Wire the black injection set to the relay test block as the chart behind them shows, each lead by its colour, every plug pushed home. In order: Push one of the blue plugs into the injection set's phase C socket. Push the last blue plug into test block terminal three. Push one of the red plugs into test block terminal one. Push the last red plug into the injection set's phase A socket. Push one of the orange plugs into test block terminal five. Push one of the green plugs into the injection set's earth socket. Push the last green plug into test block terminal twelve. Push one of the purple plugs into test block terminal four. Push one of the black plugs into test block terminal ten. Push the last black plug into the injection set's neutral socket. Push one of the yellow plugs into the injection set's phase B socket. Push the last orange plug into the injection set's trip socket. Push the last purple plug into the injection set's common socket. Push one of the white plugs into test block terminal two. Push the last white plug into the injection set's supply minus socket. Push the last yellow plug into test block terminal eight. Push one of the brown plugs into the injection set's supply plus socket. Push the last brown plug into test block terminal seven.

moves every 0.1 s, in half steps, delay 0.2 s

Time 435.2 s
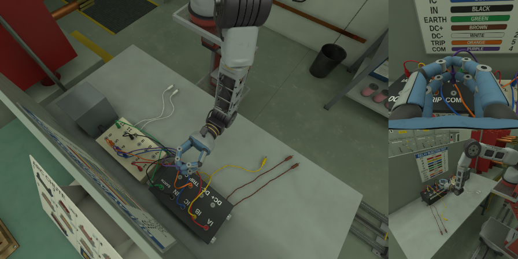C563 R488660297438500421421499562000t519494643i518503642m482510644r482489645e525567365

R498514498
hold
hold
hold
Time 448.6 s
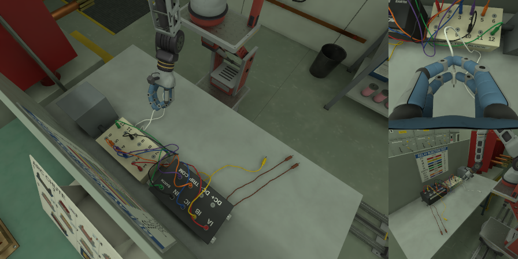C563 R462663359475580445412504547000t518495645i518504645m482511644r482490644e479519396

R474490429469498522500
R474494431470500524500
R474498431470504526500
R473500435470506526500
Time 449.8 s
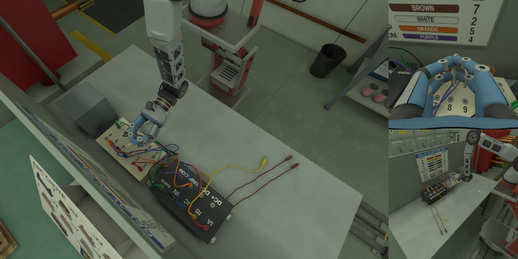C563 R447662323447523419416496554000t518496645i518504645m482511644r482490644e481552374

R500500500
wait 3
R497490493493502503500
R492482485487504506500
R486482474482508510500
R481490467480510511500
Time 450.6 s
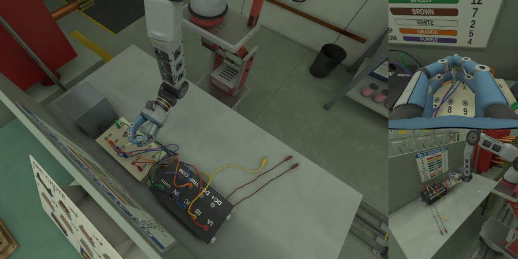C563 R446660322445518419417497555000t518496645i518504645m482511644r482490644e482553373

R479520465480510511500
R478548469480510509500
R483560477487506506500
R490552486493504503500
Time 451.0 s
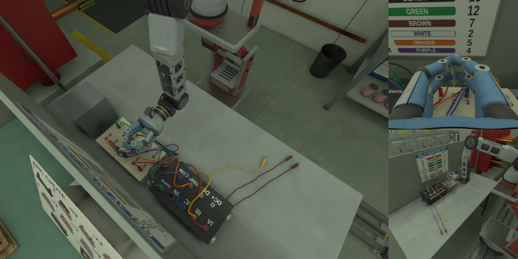C563 R442661315439505421421499561000t518496645i518504645m482511644r482490644e482561371

R495538495
R499528496
R498516498
R498508498
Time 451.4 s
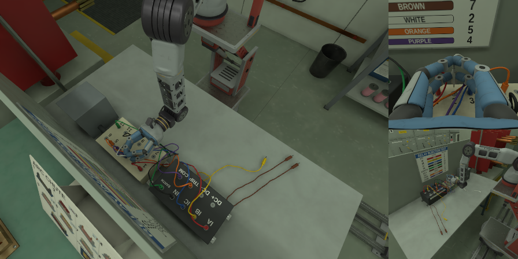C563 R440671313437500422422500563000t518496645i518504645m482511644r482490644e482576368

R500504500
R500502500
hold
hold
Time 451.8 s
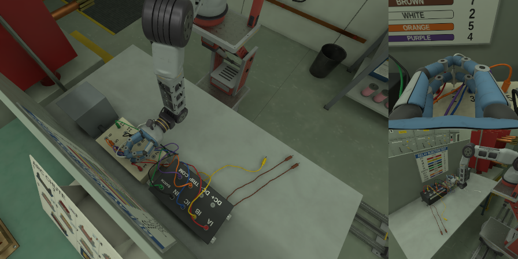C563 R440672313437500422422500563000t518496645i518504645m482511644r482490644e482578367

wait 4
R500502500
R500506498
R500510498502500502500
R502512498
R502512498
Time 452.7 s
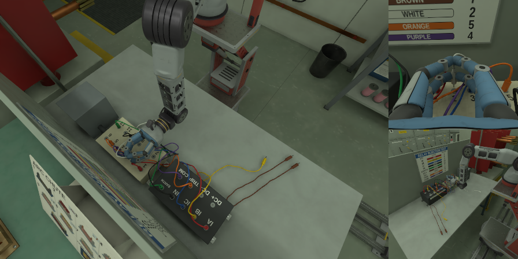C563 R440673312437500422422499563000t518496645i518504645m482511644r482490644e482579367

R500512500
R500512500
R500512500
R500512500
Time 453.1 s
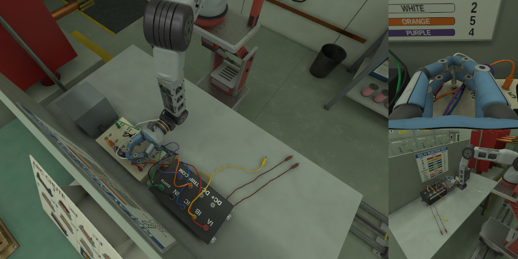C563 R440676312437500422422499563000t518496645i518504645m482511644r482490644e482581367

R500512502
R502514502
R502514502r500541469
R502516502
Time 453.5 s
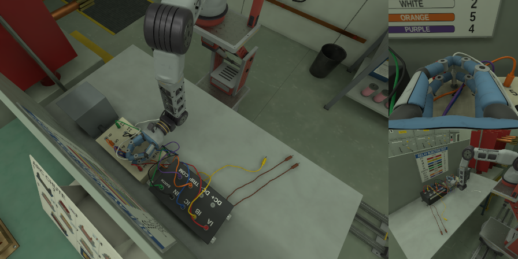C563 R440678312437499422422498563000t518496645i518504645m482512644r482491644e482583367

R502516500
R502518502
R502520502
R504522503
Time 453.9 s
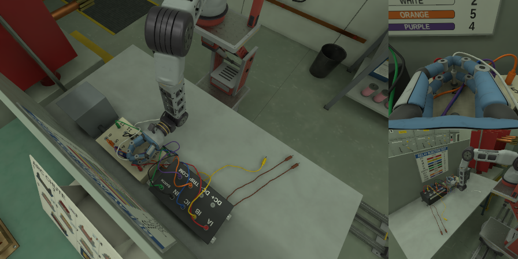C563 R440679312437499422422498563000t518496645i518504645m482512644r482491644e482585367

hold
hold
R502510502
R502508502t500524484i500465474m500465478r500533478
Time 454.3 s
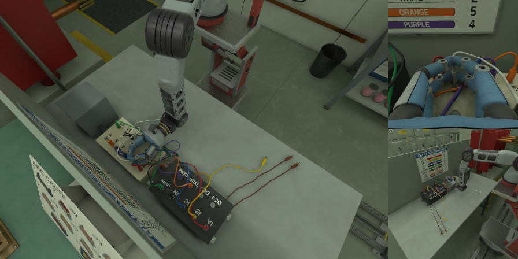C563 R440680312437499422422498563000t518496645i518504645m482512644r482491644e482587367

R502506500502500498500t500502496i500491493m500488494r500509494
R502504500t500481501i500518501m500511502r500486502
R504502503t500477501i500524501m500516502r500481502
R507500507t500479502i500525503m500518502r500479503
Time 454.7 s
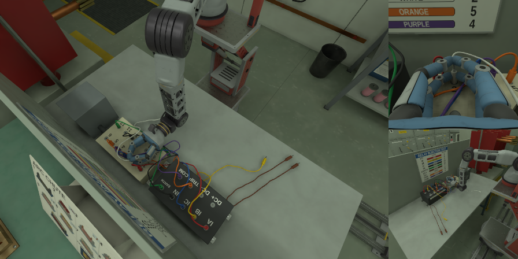C563 R441680312437500422422498563000t518491644i518505644m482514645r482489644e482586367

R517496521500498500500t500491501i500513501m500516501r500483502
R529492537502496500500t500499500i500504500m500511500r500487501
R542482557511492496500m500507500r500494500
R550474572520488491500r500503500
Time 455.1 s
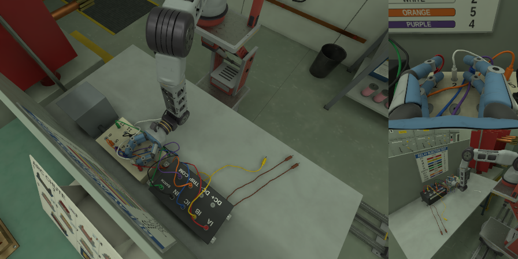C563 R444680317438501421421498562041t518471647i518528646m482532646r482468647e483585366

R544468573526486488500m500497500r500506500
R535468566531486484500m500494500
R527468563533486483500m500494500
R523472562533488481500
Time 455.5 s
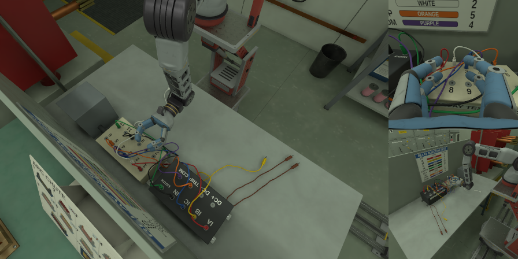C563 R453674331446520418416494554040t518472646i518528646m482532646r482471647e483568369

R517476563531490478500r500501500
R515478563532492476500m500499500
R513480565530494474500
R513484565530498472500
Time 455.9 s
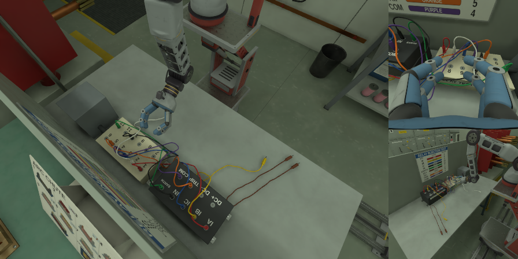C563 R458670344457545422411496546040t518472646i518528646m482528646r482472647e479548376

R508488568530500474500
R508490570532502474500
R508494572534506477500
R508496572533508479500
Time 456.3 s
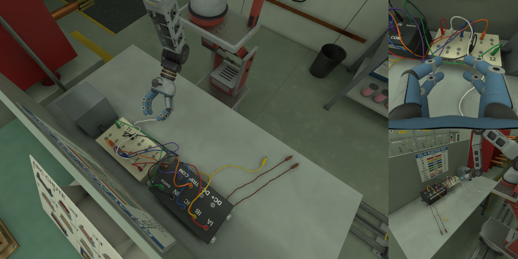C563 R460668359468568434411503546040t518472646i518528646m482528646r482472647e475532387

R502502571533510481500
R498506568533512481500
R498510568533514479500
R497516572533514479500
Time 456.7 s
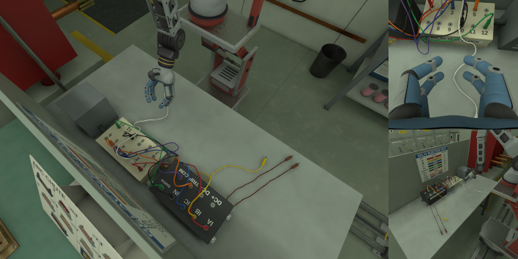C563 R461668374475585454415503552040t518472646i518528646m482528646r482472647e474521397

R499522579533514479500
R500528583531516480500
R503534587529518480500
R505544590527520480500
